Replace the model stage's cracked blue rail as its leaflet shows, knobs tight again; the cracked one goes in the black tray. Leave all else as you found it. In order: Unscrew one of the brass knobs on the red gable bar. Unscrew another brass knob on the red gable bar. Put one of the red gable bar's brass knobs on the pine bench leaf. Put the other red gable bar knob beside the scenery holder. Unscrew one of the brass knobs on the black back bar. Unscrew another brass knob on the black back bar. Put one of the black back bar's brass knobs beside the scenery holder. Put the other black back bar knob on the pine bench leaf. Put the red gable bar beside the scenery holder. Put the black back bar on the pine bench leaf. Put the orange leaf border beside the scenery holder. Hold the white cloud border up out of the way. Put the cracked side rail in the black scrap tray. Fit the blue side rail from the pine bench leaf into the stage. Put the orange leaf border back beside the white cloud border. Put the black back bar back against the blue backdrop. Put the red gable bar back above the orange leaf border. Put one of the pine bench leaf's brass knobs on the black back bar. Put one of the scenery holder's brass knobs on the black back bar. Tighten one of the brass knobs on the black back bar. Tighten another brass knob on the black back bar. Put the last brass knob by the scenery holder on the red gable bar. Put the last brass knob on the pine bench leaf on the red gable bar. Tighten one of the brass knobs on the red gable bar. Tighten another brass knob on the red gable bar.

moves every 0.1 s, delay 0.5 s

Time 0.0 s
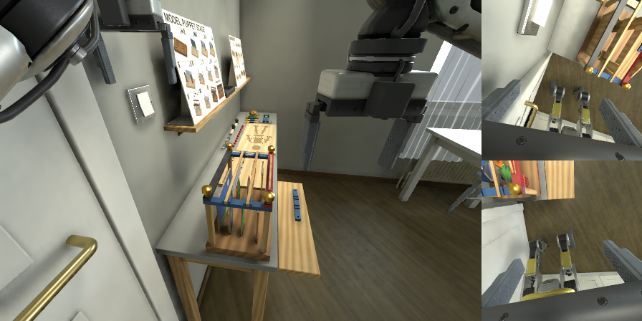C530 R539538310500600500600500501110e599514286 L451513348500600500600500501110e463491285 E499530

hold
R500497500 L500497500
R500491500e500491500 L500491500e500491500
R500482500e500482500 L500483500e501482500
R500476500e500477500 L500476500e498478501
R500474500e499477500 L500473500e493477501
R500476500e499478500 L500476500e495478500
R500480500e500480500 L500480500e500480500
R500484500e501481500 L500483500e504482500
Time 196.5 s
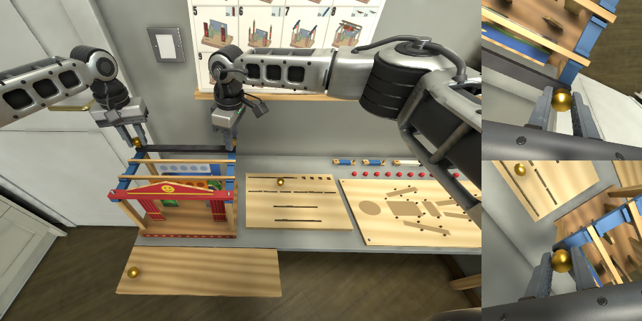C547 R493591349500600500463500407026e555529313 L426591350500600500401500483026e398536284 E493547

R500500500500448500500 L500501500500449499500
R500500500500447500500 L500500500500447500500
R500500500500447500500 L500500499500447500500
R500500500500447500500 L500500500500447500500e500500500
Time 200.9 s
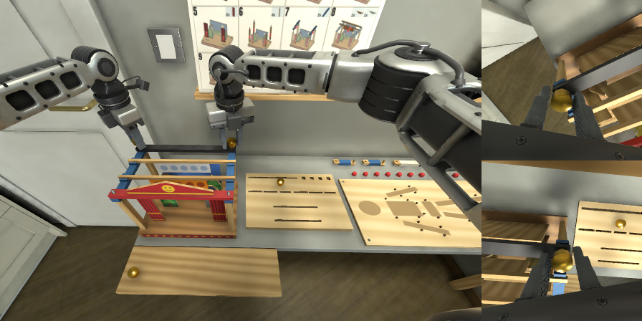C547 R493592349500600500588500547032e556531313 L426592350500600500587500450032e398538284 E493547

R500500500500553501500 L500500500500553500500
R500500500500553501504 L500500500499553500504
R500500500500553500500e500496500 L500500500499553500500e501497501
R500500500500554500500 L500500500500554500500
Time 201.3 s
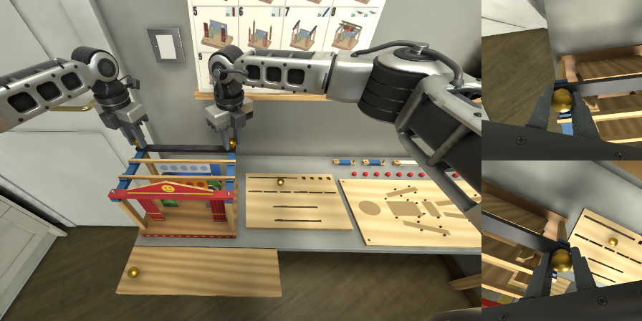C547 R493592349500600500590499543026e555531313 L426592350500600500584500445026e398538284 E493547

R500500500500553500500 L500500499500554500500
R500500500500553500500 L500500499499553500500
R500500500500553500500 L500500500499553500500e501497501
R500500500500553500500 L500499500499553500500
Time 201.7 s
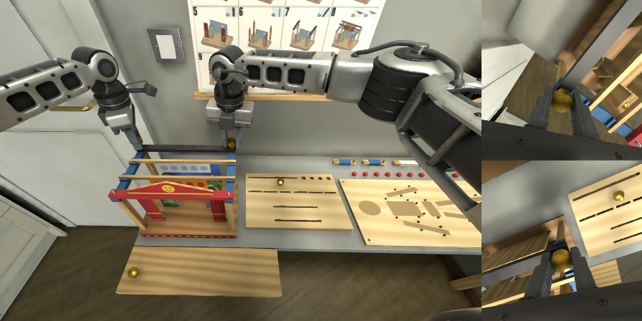C547 R493592349500600500593500464026e555530313 L426592350500600500519500402026e398537284 E493547

R500500500501553500500 L500500500500553500500
R500500500501550500500 L500500499500549500500
R500500500500531500500 L500499499500531500500
R500500500500511500500
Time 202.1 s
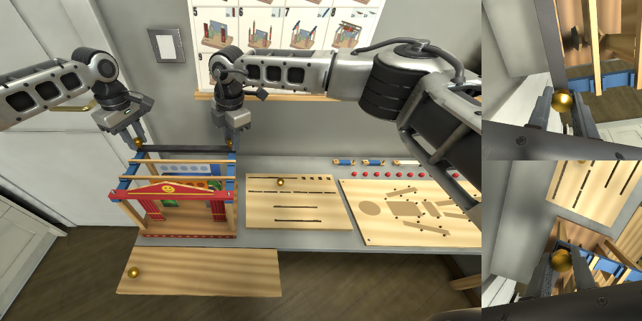C547 R493592349500600500548500412026e555530313 L426592350500600500450500413026e398537283 E493547

R500500500
hold
hold
hold
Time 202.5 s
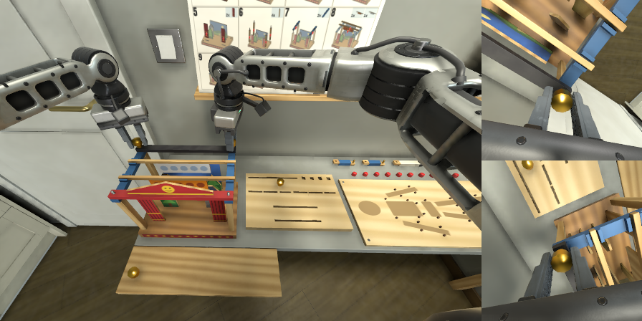C547 R493592349500600500466500406026e555529313 L426592350500600500402500479026e398537283 E493547

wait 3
R500500500500478500515 L500499500500478500514e500495501
R500500500500455500506 L500499500500456500506
R500500500500447500500 L500499500500448500500
R500500500500447500500 L500500500499447500500
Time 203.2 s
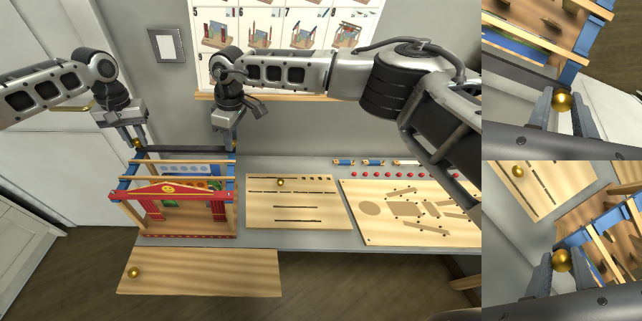C547 R493592349500600500463500407026e555529313 L426592350500600500401500483026e398537283 E493547

R500500500500447500500 L500500500500447500500
R500500500500447500500 L500501500500447500500
R500500500500447500500 L500500499500447500500e499499499
R500500500500447500500 L500500500500447500500
